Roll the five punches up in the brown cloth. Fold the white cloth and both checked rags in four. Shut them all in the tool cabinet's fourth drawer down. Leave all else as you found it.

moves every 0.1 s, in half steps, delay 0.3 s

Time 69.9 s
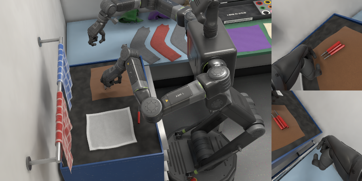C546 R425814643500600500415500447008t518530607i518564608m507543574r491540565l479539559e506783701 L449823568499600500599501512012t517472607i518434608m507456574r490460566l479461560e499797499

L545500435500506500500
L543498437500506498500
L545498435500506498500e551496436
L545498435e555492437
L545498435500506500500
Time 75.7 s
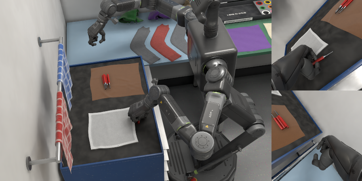C546 R425814643500600500415500447008t518530607i518564608m507543574r491540565l479539559e506783701 L481835521500600500600500498001t518466606i519443608m507456571r490460563l479461557e546800453

hold
Lm500500497r500499498l500499498
hold
hold
Lm500499499r500498499l500499499
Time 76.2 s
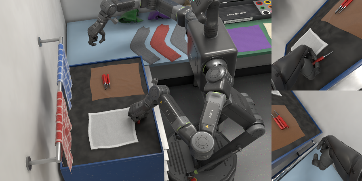C546 R425814643500600500415500447008t518530607i518564608m507543574r491540565l479539559e506783701 L481835521500600500600500498001t518465606i519443608m507456566r490460559l479460554e546800453

L502498500
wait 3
L502494500
L502488500
L502482500
L500480500
L500480500
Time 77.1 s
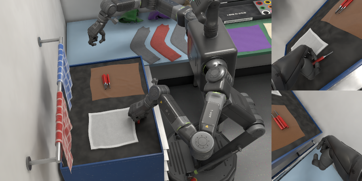C546 R425814643500600500415500447008t518530607i518564608m507543574r491540565l479539559e506783701 L481835521500600500600500498001t518465606i519444608m507455564r490457557l478459552e546800453

L500482498
L502482498
L502482498
hold
L502494500
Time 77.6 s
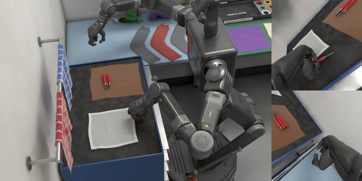C546 R425814643500600500415500447008t518530607i518564608m507543574r491540565l479539559e506783701 L481831521500600500600500498000t518465606i519444608m507455564r490457557l478459552e545799454

hold
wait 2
L497496510
L489496521500498502500
L479494536499498504500
L474494545499496506500
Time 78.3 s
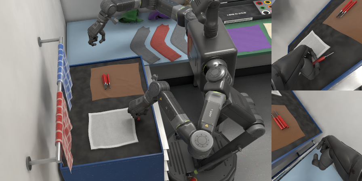C546 R425814643500600500415500447008t518530607i518564608m507543574r491540565l479539559e506783701 L481829521500600500600500498000t518465606i519444608m507455564r490457557l478459552e545798453

L471492551499496506500
L469492552499496506500
L469492550501496506500
L471494551501496506500
L471492551499494506500
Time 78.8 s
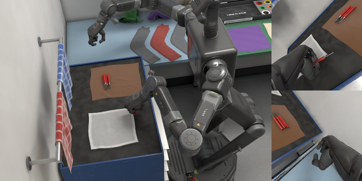C546 R425814643500600500415500447008t518530607i518564608m507543574r491540565l479539559e506783701 L476828529497600499600503500000t518465606i519444608m507455564r490457557l478459552e534801460

L471492551499494506500
L471492551499496506500e449498548
L471492551499496506500
L471492551499496506500
L471492551501496506500
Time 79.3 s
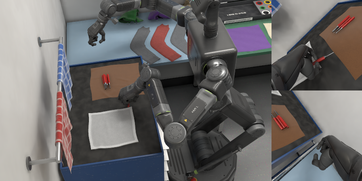C546 R425814643500600500415500447008t518530607i518564608m507543574r491540565l479539559e506783701 L469827541493600499600507504000t518465606i519444608m507455564r490457557l478459552e520804471

L471494549501496506500
L471492549499496506500
L471492549499496506500
L471492551499496506500
L471492549501496506500
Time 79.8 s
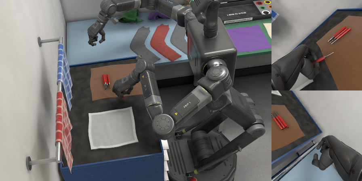C546 R425814643500600500415500447008t518530607i518564608m507543574r491540565l479539559e506783701 L460826554489599499599511508000t518465606i519444608m507455564r490457557l478459552e509804483

L471492551501496506500e473488553
L471492549501496506500
L471492551499496506500
L469492548499496506500
L471492551499496506500
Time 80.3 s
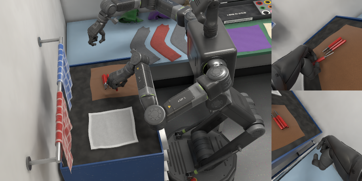C546 R425814643500600500415500447008t518530607i518564608m507543574r491540565l479539559e506783701 L452824567484599498598516511000t518465606i519444608m507455564r490457557l478459552e502803496

L471492549501496506500
L471494549501496506500
L472502547501494506500
L476514541
L484526528e496504532
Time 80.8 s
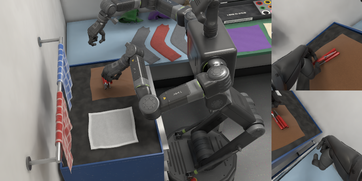C546 R425814643500600500415500447008t518530607i518564608m507543574r491540565l479539559e506783701 L445823578481598497597519514000t518465606i519444608m507455564r490457557l478459552e497801510

L492534511500500502500
L500530500
L503524496
hold
L502504498
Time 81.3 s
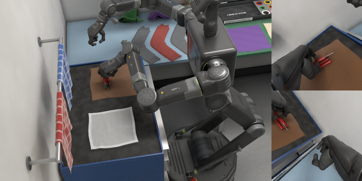C546 R425814643500600500415500447008t518530607i518564608m507543574r491540565l479539559e506783701 L439827588478597496596522517000t518465606i519444608m507455564r490457557l478459552e495802519

hold
hold
hold
hold
Lt500498499i500502499
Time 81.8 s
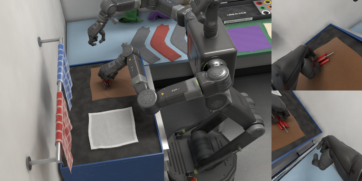C546 R425814643500600500416500447008t518530607i518564608m507543574r491540565l479539559e506783701 L439831588478597496596523517000t518465606i519444608m507455564r490457557l478459552e496803519

Lt500499500i500501500
Lt500501500i500499500
Lt500502500i500498500
Lt500503500i500497500
Lt500503500i500497500
Lt500504500i499496500
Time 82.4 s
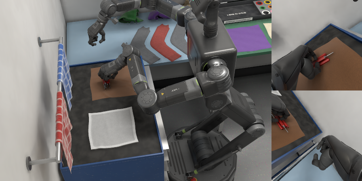C546 R425814643500600500415500447008t518530607i518564608m507543574r491540565l479539559e506783701 L439831588478597496596523517001t518466606i519443608m507455564r490457557l478459552e496803519

Lt500502500i499496500m500501503r500501502l500501502
Lm500500506r500503504l501502503
Li500498500m500500506r500503504l500501502
Lm499500506r500501505l501502503
Lm499501504l501502503
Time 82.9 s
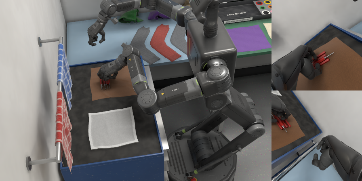C546 R425814643500600500415500447008t518530607i518564608m507543574r491540565l479539559e506783701 L439831588478597496596523517008t518470606i518438608m507456566r490458558l478459553e496804519

Lm500501503r500499503
Lr500500502l500500502
hold
hold
L502486498l500499501
L502474498
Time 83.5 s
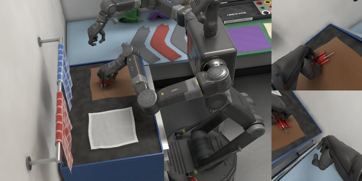C546 R425814643500600500415500447008t518530607i518564608m507543574r491540565l479539559e506783701 L439831588478597496596523517008t518470606i518436608m506457574r491460565l479462558e496804519

L503458494500500498500
L502452488501502496500
L495452473501506492500
L491464459502510488500
L490476452502512486500e504482458
L492484455502510488500
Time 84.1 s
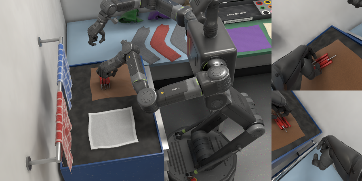C546 R425814643500600500415500447008t518530607i518564608m507543574r491540565l479539559e506783701 L439824587479598496596522517008t518470606i518436608m506457574r491460565l479461559e495801518

L495488465503508492500
L497494475501506494500
L500496486501504496500
hold
hold
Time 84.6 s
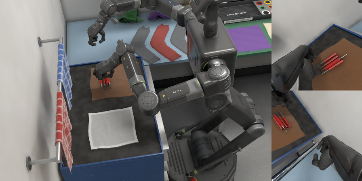C546 R425814643500600500416500447008t518530607i518564608m507543574r491540565l479539559e506783701 L437819578488599499599512509008t518470606i518436608m506457574r491460565l479461559e496797510

hold
Lt500501501i499499502m500500501
Lt500506508i499491511m499499512
Lt501519517i499476517m498489532
Lt500531516i502466513m498461546
Lt498532508i505473505m501441536
Lt498522500i506487499m502456516
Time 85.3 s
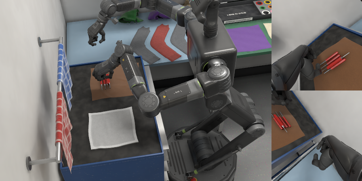C546 R425814643500600500415500447008t518530607i518564608m507543574r491540565l479539559e506783701 L436819576489599499599511507012t518472609i517433613m506457578r491460565l479461559e496797508

Lt497511498i505494499m502474502
Lm501490500
Lm500494500
hold
hold
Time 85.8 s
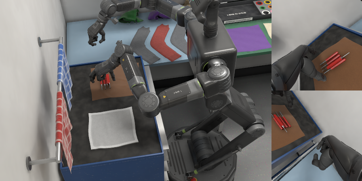C546 R425814643500600500415500447008t518530607i518564608m507543574r491540565l479539559e506783701 L436819576489599499599511507096t516510624i522398626m506399626r491460565l479461559e496797508

Rt500499501i500501502m500500501
Rt501493509i499510511m499501512
Rt501481516i501524517m498513533
Rt499467515i504535513m499542546
Rt498468507i504527504m501554536
Rt498479500i505512499m502547515
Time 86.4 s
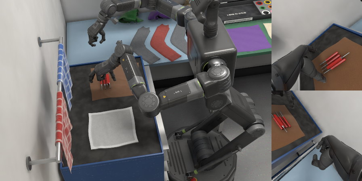C546 R425814643500600500415500447016t518526613i517571616m506543583r491540565l479539559e506783701 L436819576489599499599511507096t515512623i524394624m506394626r491460565l479461559e496797508

Rt498490498i504505498m501526501
Rm500510499
hold
Rt500499500m500501500
hold
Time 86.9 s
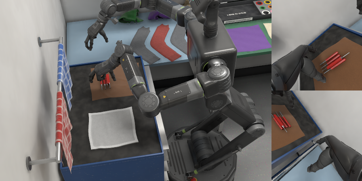C546 R425814643500600500415500447096t516489623i523600626m506605625r491540565l479539559e506783701 L436819576489599499599511507096t515512623i524394624m506394626r491460565l479461559e496797508

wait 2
R501498492500502500500t500511502i500497500m500494500 L501498496t500495501i500510501m500506499
R502500486t500516502i500492500m500488500 L499498492500502498500t500490501i500515501m500511499
R501500476500502500500t500515501i500493499m500488500 L498500486501504496500t500487501i500514501m500512500
R500502470500504500500t500511500i500495498m500488500 L496500481501504496500t500487500i500512500m500513500
R499502466t500510499i500493499m500488500 L494500481500506498500t500488500i500512500m500513500
R499502466500504502500t500512500i500489500m500488500 L494498481500506498500t500488500i500511500m500512500
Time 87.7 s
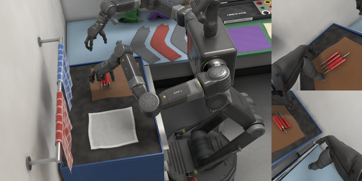C546 R425814642500600500415500447086t515497625i524596627m506600625r491540565l479539559e506783701 L436819576490599499599510507089t515506624i524404625m506400625r491460565l479461559e496797508

R500502468500506502500t500512500i500488500m500488500 L494498481501506496500t500488500i500512500m500512500
R500504468t500511500i500488500m500488500 L494498481501504496500t500489500i500511500m500512500
R500504468500504500500t500508500i500488500m500489500 L494498481501506496500t500490500i500506500m500511500
R498502467500504500500t500501500i500498500m500499500 L494500481t500496500i500503500m500505500
R499502466500504500500t500505499i500497499m500497499r500500498l500500498 L495500479500506498500t500497500m500503500
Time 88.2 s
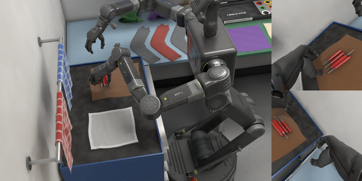C546 R424815634500600500413500451046t515518625i524580625m506578625r491540565l479539559e503783698 L434819571493600500600507502046t515485624i524426626m506422625r491460565l479461559e497797505

R499502466500504500500t500502500i500497500m500498500r500500501l500500501 L496500481501506496500t501500500i500502500
R500502466500506500500t500502500i500497500m500497500r499500500l501500500 L494500481501506496500t501495499i500503499m500503499r499499499l500500499
R500502468i500500501r500500501l500500501 L494500481501506496500t500499500i500501500m500501500r499500501l500500501
R500502468500504500500t500501500i500499500 L494500481t500495499i500502500m500502500r500500499l500500499
R498504467500504500500t499500500 L494502481500504498500t499500500i500498500m500499500r500500501l500500501
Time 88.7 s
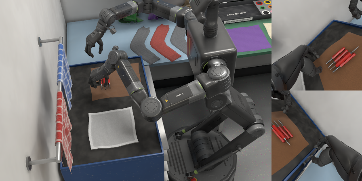C546 R424817626500600500411500454031t515525624i524571625m506570625r490540565l479539559e499784694 L433820567497600500600503497032t515478624i524431626m506430625r491460565l479461559e498797502

R498506467500506500500 L494504483500506498500m500499500
R498506467t500499500 L494504483501506496500i500498500
R498508469500504502500e486498482 L494506485500506498500
R498510469500504502500 L492506487500506498500
R497514473500506502500 L491510489500506500500
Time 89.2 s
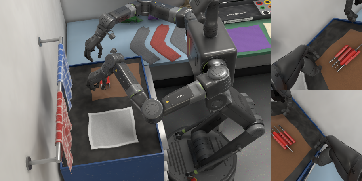C546 R423818619500600500409500458030t515525624i524570625m506570625r491540566l479539559e495784689 L431821563499600500600501493029t515475624i524431625m506431625r490460566l478461560e499797499

R497518473 L493510491500504500500
R497518479500504500500 L493512493500504500500
R496514483 L495510495
R498512488500502500500 L497508496500502500500
R499510492500502500500
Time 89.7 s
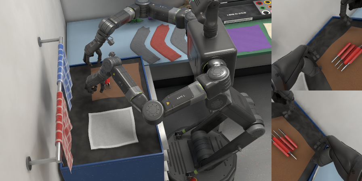C546 R422822612500600500408499461031t515524624i524570625m506570625r491540566l479539559e492785685 L428823561500600500599500489030t515475624i524430625m506431625r490460566l478461560e500798498

L501500496500502500500
hold
hold
hold
R504500499 L502500500502500502500
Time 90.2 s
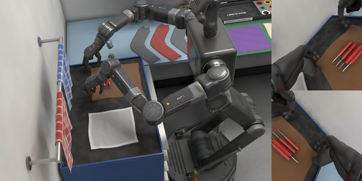C546 R421825610500600499407500462031t515524624i524570625m506570625r491540566l479539559e490786683 L427825560501600500599499487030t515475624i524430625m506431625r490460566l478461560e500799498

R506504499 L502504500
R506508497500500502500 L504510501
R506510497 L504510501499500504500
R506510499499500504500 L504510501e503502494
R506510499 L504508501499500504500
R506510499 L504508501
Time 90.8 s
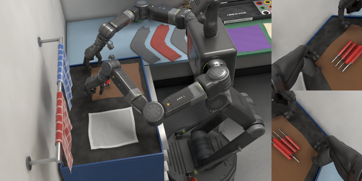C546 R421826610499600499407499462031t515524624i524570625m506570625r491540566l479539559e491787683 L427827560500600501599500487030t515475624i524430625m506431625r490460566l478461560e500800498

R506510499500500502500 L504510501502500502500
R506508499 L504510499502500502500
R504504497 L504506499
R503500496 L502500498500500502500
hold
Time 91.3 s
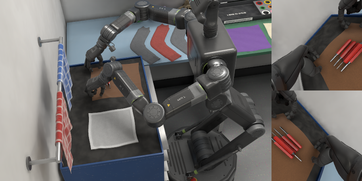C546 R422829610497600499408497462031t515524624i524570625m506570625r491540566l479539559e491789684 L428829561497600501599503487030t515475624i524430625m506431625r490460566l478461560e501801497

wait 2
R502498498 L502500500
R502500498
R502502498 L502504498
R502504498 L502504498
R502504498 L502506498
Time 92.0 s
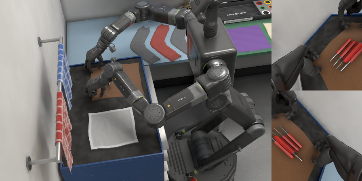C546 R422830610497600499408497462031t515524624i524570625m506570625r491540566l479539559e492789684 L428830561496600501599504487030t515475624i524430625m506431625r490460566l478461560e501802496

R502504498 L502506498
R502506500 Lt501501500
Lt501501501
hold
hold
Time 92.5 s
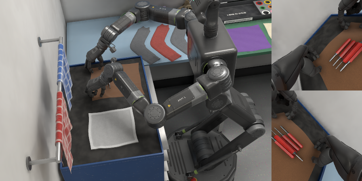C546 R422831610497600499408497462030t515524624i524570625m506570625r491540566l479539559e492790684 L428830561496600501599504487029t514475624i524430625m506431625r490460566l478461560e501802496

Rt500504500i500495500m500496500 L502506498t501497500i500505500m500504500
R504506501 L504506499t500495500
R506504501i500495500m500496500 L506504497i500505500m500504500
R506504503t501505500i500495500m500496500 L506504497t501495500i500505500m500504500
R506504503i500495500m500496500 L506504497t501495500i500505500m500504500
R508504501t500504500i500495500m500496500 L506504497t500495500i500505500m500504500
R508506501t500505500i500495500m500496500 L506506497t500495500i500505500m500504500
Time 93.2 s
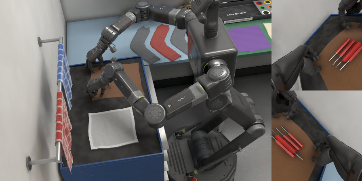C546 R423831610497600499408497462023t515527624i524564625m506565625r491540566l479539559e492790684 L428830561496600501599504487021t515472624i524436625m506435625r490460566l478461560e502802496

R508504501i500495500m500495500 L506506497t500495500i500505500m500504500
R506504503t501504500i500495500m500495500 L506506497t500494500i500505500m500504501
R506504503t501505500i500494500m500495500 L506504497t500494500i500505500m500504501
R506506503i500494500m500495500 L506504497t500494500i500506500m500505500
R506506501t500505500i500494499m500495500 L506506497t500493499i500506499m500506499
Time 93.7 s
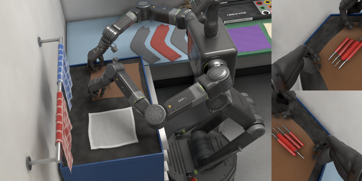C546 R424831610497600499408497462009t514533624i524556626m506558625r491540566l479539559e492790685 L430830561496600501599504487008t515466625i524444626m506442625r490460566l478461560e502802495

R508504501t500505500i500495499m500495500 L506506497t500493500i500506499m500506500
Rt500505500m500495500 L506504497t500493500m500505500
R506506503t501505500i500498499m500495500 L506506497t500494499i499503499m500505500
Rt500506500 Li498503499m500505498l501500499
R504504501t500507500 L504506499t501489496i498505498m499506497r500500498l501500498
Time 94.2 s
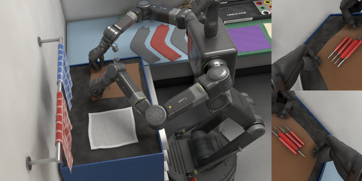C546 R425831611497600499408497462000t514538625i524549625m506551625r491540566l479539559e493790686 L431830560496600501599504487000t515459625i525451625m506449626r490460566l478461560e503803495

Rt500507499 Lt501485495i497507497m499508496r500500497l501500497
R502506500t501507497i499498499m500496498 Lr500500497
Rt501513496i498496499m499494497r499500498l500500498 Lr500500497l501500497
Rt502516495i498495498m499493496r500500497l501500497 L502504498r500500497
Rr500500497 Lr500500497l500500498
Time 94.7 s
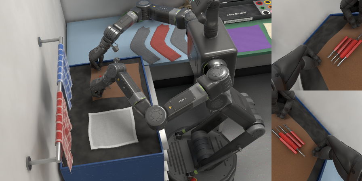C546 R426830611497600499408497462000t514541626i524547624m506549627r491540566l479539559e493790687 L431830560496600501599504487000t515457625i524451625m506452626r490460564l479461558e503803494

Rr500500497l501501497 Lr500500497l500500498
Rl500500498 Li498507497
R500502500t501505498i500502500m501503499r500500499l500500499 L502502500t500496498i500499500m500497499r500499500
R500500498t500484501i501520503m501518501r500500502l500500502 L500500500t500517501i502480502m501482501r500499504l500500502
R498498498t500471500i499535501m501534500r500501504l500500502 L498498502500500498500t500529501i501470502m501470501r500501504l500500505
R498494498502500500500t500466499i499533500m499527500 L498494502t500535500i499470500m501472500
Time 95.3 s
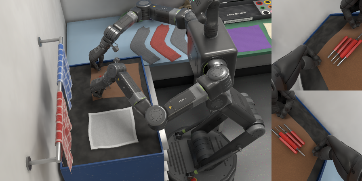C546 R426831611497600499408497462000t515542626i525548625m506548626r490540561l479540555e493790687 L431830560496600501599504487000t515457625i524451625m507452626r490460559l479461554e503803494

R500494498t500468497i498519498m499520499r500500502l500500502 L502494500t500532497i498481498m499479498r500500502l500500503
R500492498t499479496r500500502 L502492500500500498500t499523495r500500502l500500502
R500490498500500500500t499496499m500504499 L500490500t499506498
R498490498t499504501l500500501 L498492502500500498500t499496501r500499501
R499492496500500498500t500506502l500499501 L496494499r500499501
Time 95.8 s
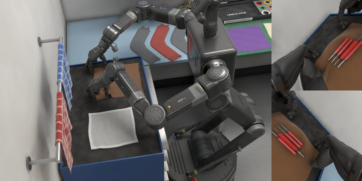C546 R425830611497600500408497462063t516506624i524585626m506584626r490541565l479540558e493790686 L431830561497600501599503487062t516494624i524416626m507417625r490461564l479461559e502802495

R497494496 L496494501t500496501
R497496496 L496496499500500498500t500498500
R495496495t500501500 L496498501
R495498495502500498500 L494500501
R495498495 L496500501498500500500
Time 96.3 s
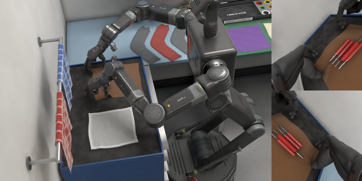C546 R424829610498600500407498462063t515507625i524586626m506586625r490541566l478539560e492789685 L430829561499600501599502487064t515493624i524415625m507414625r490460566l478461560e501801496

R497500496 L496500499
R497502496 L496502499
R499504496 L498502500
R500504498 L500504500
R502504498 L502506498
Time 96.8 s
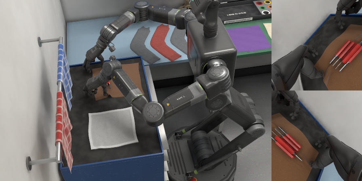C546 R422829610499600501407500462063t515508625i524586626m506586625r490541566l478539560e491789683 L428829562500600500599500487063t515492624i524414625m507414625r490460566l478461560e500801498

R502504498 L502506498
hold
R502500498
hold
hold
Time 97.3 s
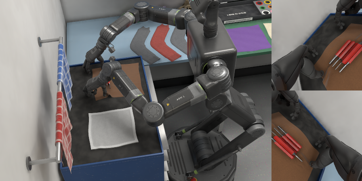C546 R422830609499600501407500462063t515508625i524586626m506586625r490541566l478539560e491789683 L427830562500600500599500487063t515492624i524414625m507414625r490460566l478461560e500801498

hold
R502500498 L502500498
R502502498 L502502498
R502504498 L502504498
R502506498 L502506498
L502506498500500498500m500501501
hold
R502506500
hold
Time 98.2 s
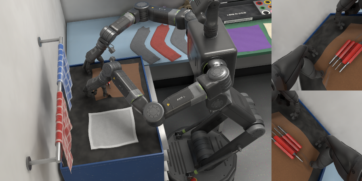C546 R422831609499600500407500462063t515508625i524586626m506586625r490541566l478539560e491790683 L428831562499600500599501487063t515492624i524414625m507414625r490460566l478461560e500802498

Rt501500499 Lm499500501
hold
Rt501501500
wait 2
Rt500507500i500495500m500495500 Lt500494500i500505500m500505500
R504506501t500512500i500490500m500490500 L504508497500500500500t500489500i500511500m500511500
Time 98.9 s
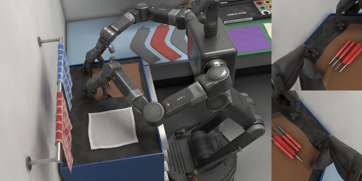C546 R422831609499600500408500462063t515507624i524586625m506586625r490541566l478539560e491790683 L427831562499600500599501487063t515493624i524414625m506414625r490460566l478461560e500802499

R506506501500500498500t500513500i500488500m500488500 Lt500487500i500512500m500512500
Rt500512500i500488500m500488500 L506506497t501488500i500512500m500512500
R504506501t501510500i500488500m500489500 L504506497500500502500i500511500m500511500
R504506501t500509500i500494500m500495500 L504506499t500490500i500505500m500505500
R506506501t500502500i500493499m500496500 L504506499t500490500i500504500m500505500
R508506501t500503500 L504506499t500496499i499503499m500502499l500500499
